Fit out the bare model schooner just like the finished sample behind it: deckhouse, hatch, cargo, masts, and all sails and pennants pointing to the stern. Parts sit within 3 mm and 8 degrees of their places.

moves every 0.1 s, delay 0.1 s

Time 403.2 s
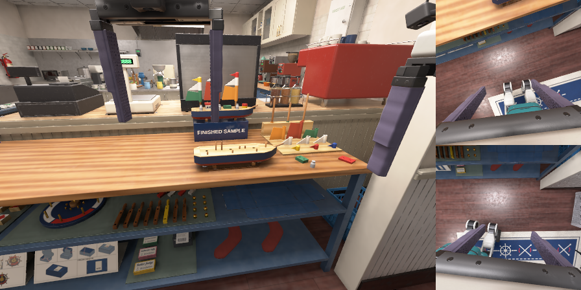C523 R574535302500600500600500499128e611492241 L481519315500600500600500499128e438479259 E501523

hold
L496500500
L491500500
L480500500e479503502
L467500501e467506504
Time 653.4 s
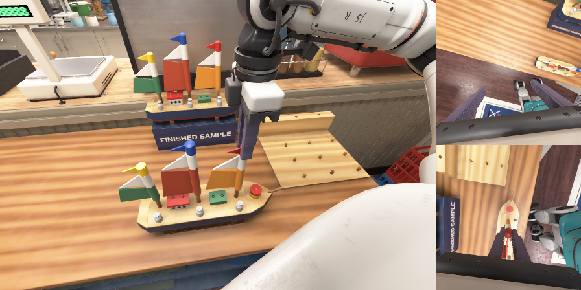C544 R514573316500600500515500401020e588518321 L394510267500600500584500554128e402478201 E468544

hold
hold
hold
hold
R499500500500500500513
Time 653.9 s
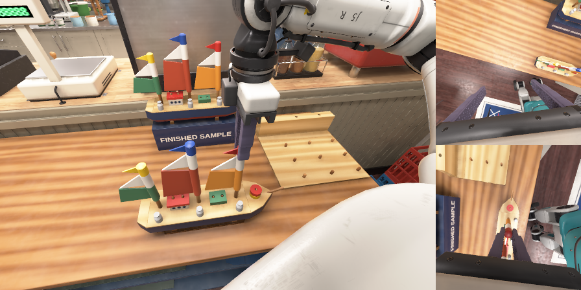C544 R513573316500600500515500401020e587518322 L394510267500600500584500554128e402478201 E468544

hold
R500500500
hold
hold
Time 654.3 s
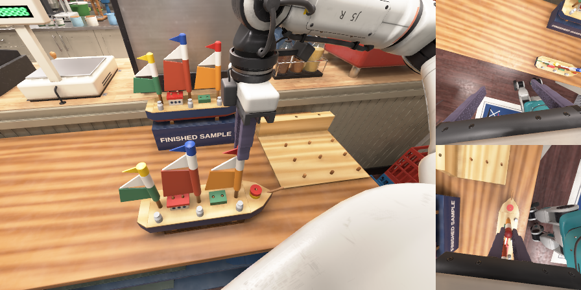C544 R513573316500600500515500401033e586518322 L394510267500600500584500554128e402478201 E468544

hold
R500499500
R500495500
R500488500500500500540
R500477500500500500540
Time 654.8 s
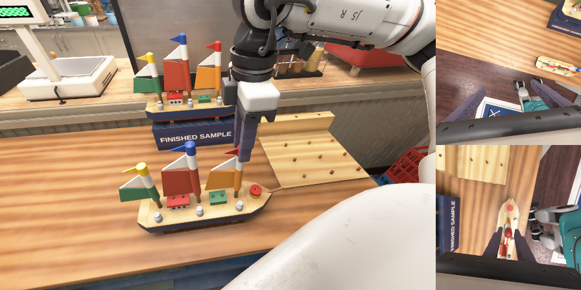C544 R513571316500600500515500401043e586517322 L394510267500600500584500554128e402478201 E468544

R500469498500500500540
R502465489500500500540
R503465477500500500540
R505471465500500500540e498480493
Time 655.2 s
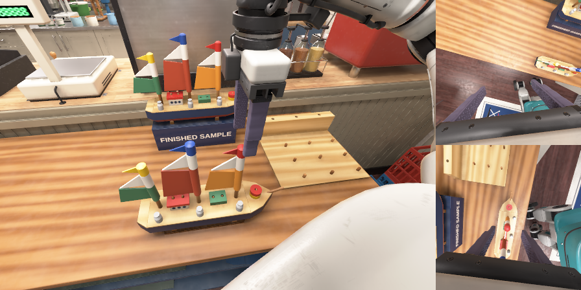C544 R513557312500600500515500401073e585511321 L394510267500600500584500554128e402478201 E468544

R507479457500500500540e499480491
R507485457500500499538
R506489462
R504493473
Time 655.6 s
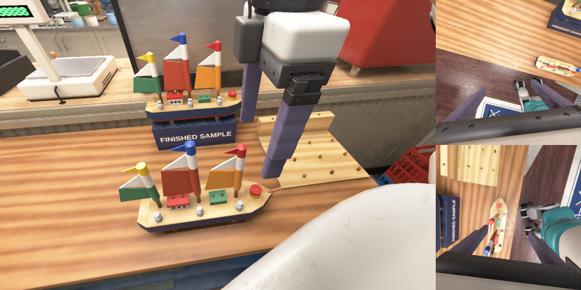C544 R516549297500600501515501401113e584504318 L394510267500600500584500554128e402478201 E468544

R502496483
R501498492
hold
hold
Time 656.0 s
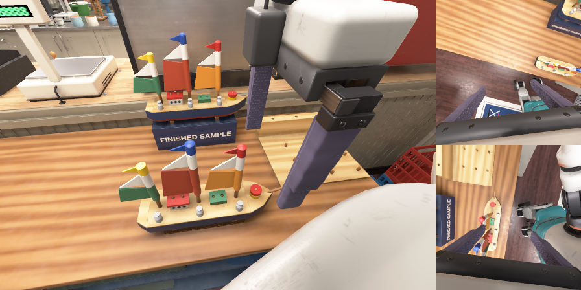C544 R517547289500600501515501401127e583501317 L394510267500600500584500554128e402478201 E468544

hold
hold
hold
hold
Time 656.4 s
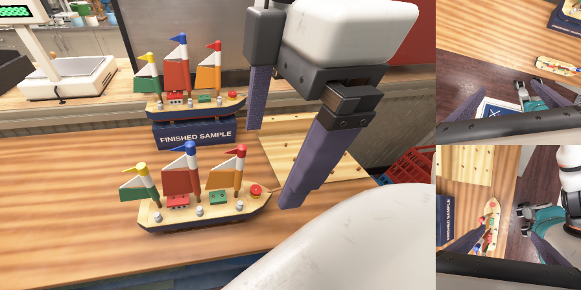C544 R517547289500600500515500401127e583501317 L394510267500600500584500554128e402478201 E468544

hold
hold
hold
hold
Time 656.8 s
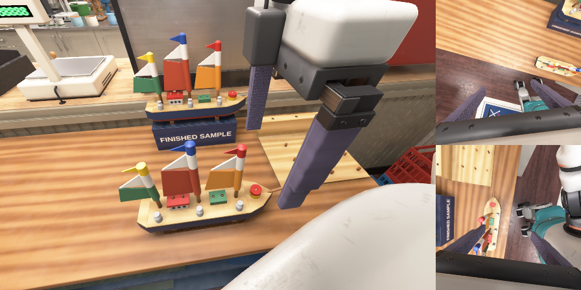C544 R517547289500600500515500401127e583501317 L394510267500600500584500554128e402478201 E468544

hold
hold
hold
hold
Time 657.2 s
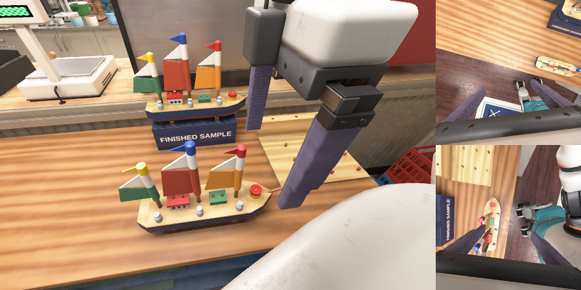C544 R517547289500600500515500401127e583501317 L394510267500600500584500554128e402478201 E468544

done
